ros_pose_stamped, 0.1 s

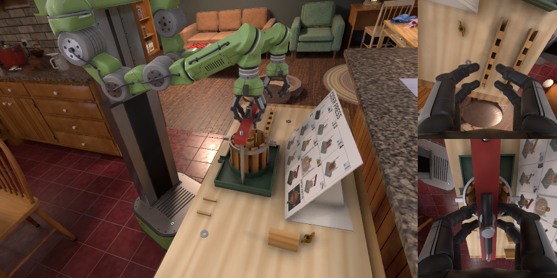R 574 61 252, 0 -1 -100, 93 36 0, 29, tips 18 -22 145, 18 23 146, -18 23 146, -18 -22 146. L 508 389 192, 0 0 -100, -81 -58 0, 28, tips 18 22 146, 18 -22 146, -18 -22 146, -18 22 146. Base. Camera 956 -526 668, -58 58 -58, 75 65 -11
right_pose: {position: {x: 0.5745, y: 0.0614, z: 0.2522}, orientation: {x: 0.567, y: 0.823, z: -0.005, w: 0.005}}
right_gripper: {position: 0.0291}
right_thumb: {thumb_x: 0.0184, thumb_y: -0.0221, thumb_z: 0.1454}
right_index: {index_x: 0.0184, index_y: 0.0231, index_z: 0.1456}
right_middle: {middle_x: -0.0184, middle_y: 0.0231, middle_z: 0.1457}
right_ring: {ring_x: -0.0184, ring_y: -0.0221, ring_z: 0.1458}
left_pose: {position: {x: 0.5084, y: 0.3889, z: 0.1924}, orientation: {x: 0.890, y: -0.456, z: 0.001, w: 0.001}}
left_gripper: {position: 0.0277}
left_thumb: {thumb_x: 0.0181, thumb_y: 0.0218, thumb_z: 0.1460}
left_index: {index_x: 0.0184, index_y: -0.0219, index_z: 0.1464}
left_middle: {middle_x: -0.0184, middle_y: -0.0217, middle_z: 0.1462}
left_ring: {ring_x: -0.0184, ring_y: 0.0218, ring_z: 0.1465}
base: {forward: 0.0000, left: 0.0000, turn_left: 0.000}

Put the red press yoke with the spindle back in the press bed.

right_pose: {position: {x: 0.5742, y: 0.0613, z: 0.2493}, orientation: {x: 0.568, y: 0.823, z: -0.005, w: 0.006}}
right_gripper: {position: 0.0145}
right_thumb: {thumb_x: 0.0184, thumb_y: 0.0045, thumb_z: 0.1329}
right_index: {index_x: 0.0184, index_y: -0.0184, index_z: 0.1230}
right_middle: {middle_x: -0.0184, middle_y: -0.0184, middle_z: 0.1231}
right_ring: {ring_x: -0.0184, ring_y: 0.0184, ring_z: 0.1234}
left_pose: {position: {x: 0.5081, y: 0.3889, z: 0.1926}, orientation: {x: 0.890, y: -0.456, z: 0.001, w: 0.001}}
left_thumb: {thumb_x: 0.0185, thumb_y: 0.0215, thumb_z: 0.1460}
left_index: {index_x: 0.0184, index_y: -0.0218, index_z: 0.1464}
left_middle: {middle_x: -0.0184, middle_y: -0.0218, middle_z: 0.1461}
left_ring: {ring_x: -0.0184, ring_y: 0.0225, ring_z: 0.1464}
base: {forward: 0.0000, left: 0.0001, turn_left: 0.000}
